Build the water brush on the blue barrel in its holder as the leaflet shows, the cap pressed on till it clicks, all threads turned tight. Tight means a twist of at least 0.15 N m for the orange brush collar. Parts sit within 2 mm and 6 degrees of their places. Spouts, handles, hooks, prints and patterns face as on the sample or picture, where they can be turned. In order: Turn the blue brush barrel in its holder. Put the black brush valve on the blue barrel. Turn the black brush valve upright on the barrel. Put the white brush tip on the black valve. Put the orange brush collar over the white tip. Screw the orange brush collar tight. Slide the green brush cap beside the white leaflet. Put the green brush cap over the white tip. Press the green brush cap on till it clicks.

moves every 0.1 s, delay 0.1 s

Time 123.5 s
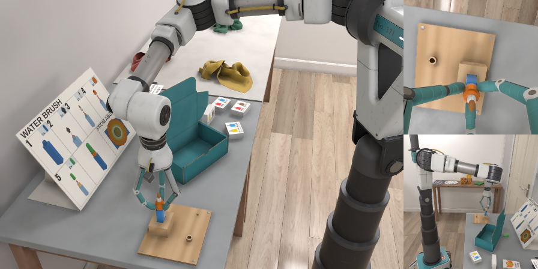C536 R469695438500600500418500557019t500485699i514508699m486508699e496592518

Rt500528488i464479481m537479481
Rm538479480
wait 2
Ri464481482
hold
R501498499500503501500
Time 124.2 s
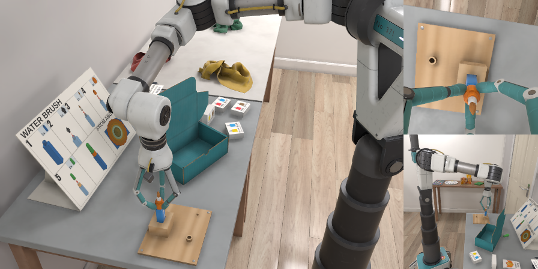C536 R469695438500600500418500557016t500488697i513507699m486507699e496592518

R501498500500508501500
R501498501500514500500
R500498501500517500500
R500499501500518500500
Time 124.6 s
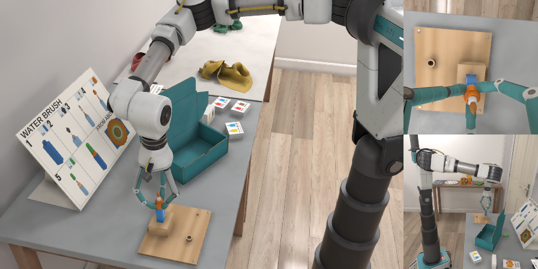C536 R469695439500600500425500566016t500488697i514506699m487509699e496592518

R500499502500519500500t500525490i462484481
R501499502500519500500
R501499502500519500500i460487481m535476480
R501499501500519500500i458489481m533475480
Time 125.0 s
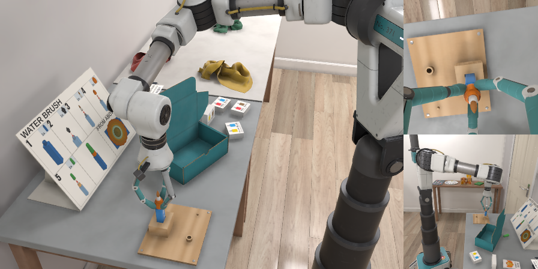C536 R469695439500600500441500580016t500487698i516503698m490511699e496592519

R501499501500519500500i458491481m532473481
R502499501501519500500i457493481m531472481e500498501
R502499501501519501500i456494481m530471480
R502499501501516501500i455496481m529469480
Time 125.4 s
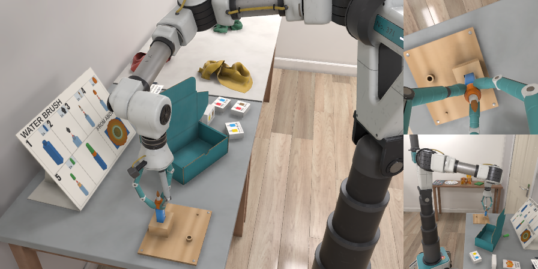C536 R470695439500600500458500591016t500488697i517501698m492512698e496592519

Ri454497480m528467480
R501499501500506500500i453499481m528466480
Rm527465480
R501499501t501525490i453498480m527465480
